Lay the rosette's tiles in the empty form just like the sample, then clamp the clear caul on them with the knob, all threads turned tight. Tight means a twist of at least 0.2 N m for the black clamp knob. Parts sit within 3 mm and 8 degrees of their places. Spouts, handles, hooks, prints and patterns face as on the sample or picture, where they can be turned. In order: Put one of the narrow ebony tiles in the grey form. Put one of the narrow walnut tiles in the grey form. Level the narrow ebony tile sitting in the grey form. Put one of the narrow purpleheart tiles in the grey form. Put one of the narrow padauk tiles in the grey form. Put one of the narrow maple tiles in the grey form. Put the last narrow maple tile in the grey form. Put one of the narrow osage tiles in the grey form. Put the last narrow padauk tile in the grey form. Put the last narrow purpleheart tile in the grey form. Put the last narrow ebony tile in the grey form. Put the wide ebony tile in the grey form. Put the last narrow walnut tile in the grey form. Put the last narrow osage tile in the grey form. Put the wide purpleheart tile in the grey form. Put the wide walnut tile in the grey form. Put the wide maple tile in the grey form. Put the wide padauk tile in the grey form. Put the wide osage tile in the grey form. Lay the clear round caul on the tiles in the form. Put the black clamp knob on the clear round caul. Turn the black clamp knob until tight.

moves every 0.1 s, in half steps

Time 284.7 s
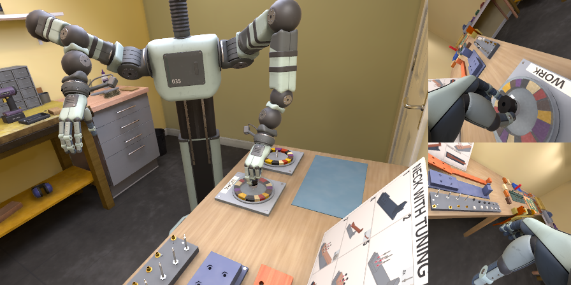C526 R412564402500600500500500400081t513490603i518589604m503590605r489590602e368494475 L522619424500600500562500579016t513481604i513442605m506462553r492464547e550504453

L499498502500574500500
L499498502500574500500
L499498504500572500500
L500498504500570500500t499489498i502512497
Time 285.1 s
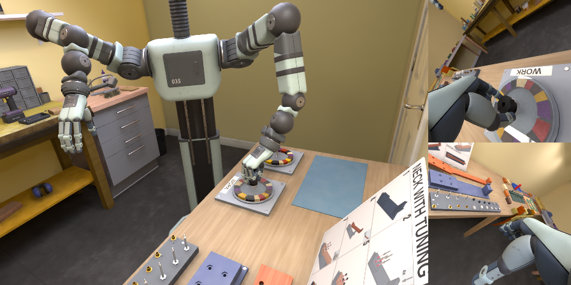C526 R412564402500600500500500400081t513490603i518589604m503590605r489590602e368494475 L522619424500600500593500536016t513481604i513442605m506462553r492464547e549507452

L500498504500568500500t499494499i501508498
L500498504500558500500t499495499i501507499m500501501
L500498504500540500500t500493499i501509498
L501498503500522500500t500495499i501507498r500500501
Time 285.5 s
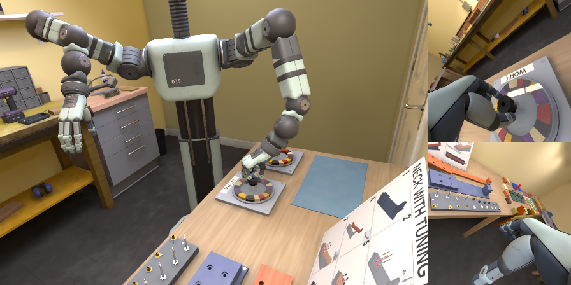C526 R412564402500600500500500400081t513490603i518589604m503590605r489590602e368494475 L522619424500600500600500500016t512481604i512441605m506463553r492464547e545510449

Lm500500501
L501498503500502500500
hold
Lt500496499
L501498503500502500500t500498500i501504500
L501500503500508500500t500500501i500499500
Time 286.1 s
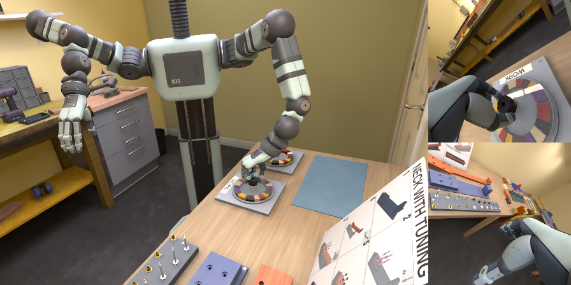C526 R412564402500600500500500400081t513490603i518589604m503590605r489590602e368494475 L522619424500600500600500497017t512481604i512441605m506462554r492464548e545510449

L501500503500498500500t500501500
L501500503500478500500i500499500
L501498503500448500500t500501500i500499500
L501498503500422500500t500502500i500499500
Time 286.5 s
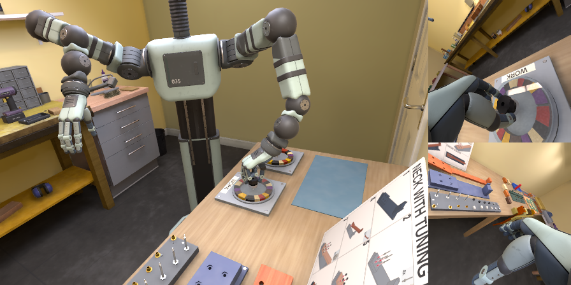C526 R412564402500600500500500400081t513490603i518589604m503590605r489590602e368494475 L522619424500600500599500514019t512482605i512439605m506462554r492464548e547509450

L501498503500404500500t500503500i500497500
L501498503500398500500m500500501r500500501
L501498503500396500500m500501503r500501502
L502498501500396500500m500501505r500501504
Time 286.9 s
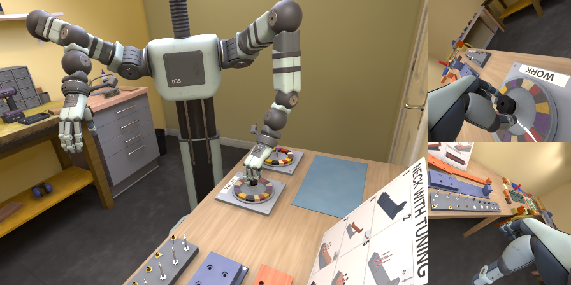C526 R412563402500600499500499400081t513490603i518589604m503590605r489590602e368494475 L522619425500600501565500576023t512485605i512436605m506463555r492464549e550505453

L502498501500406500500m500500505r500501504
L501498503500420500500m500500505r500501504
L499500502500430500500r500501504
L499500502500434500500
